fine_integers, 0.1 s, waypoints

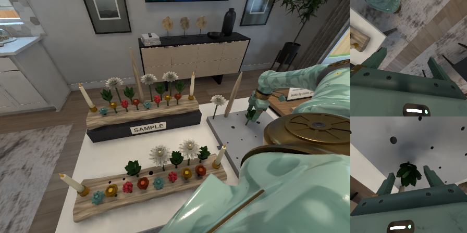R 214 -741 88, 0 0 -100, -64 77 0, 76. L 326 424 309, 0 0 -100, 0 100 0, 110. Base. Head -43 44. Camera 106 -56 605, 52 -49 -70, -68 -73 0
21386,-74103,8763,-10744,29520,-3,7638,32595,42361,30911,13,-31396,28,11000,0,0,0,-7533,7731

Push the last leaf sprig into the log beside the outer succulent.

21411,-74144,8823,-10633,29543,94,4697,32608,42375,30902,13,-31418,11,11000,39,35,-4,-7383,7757
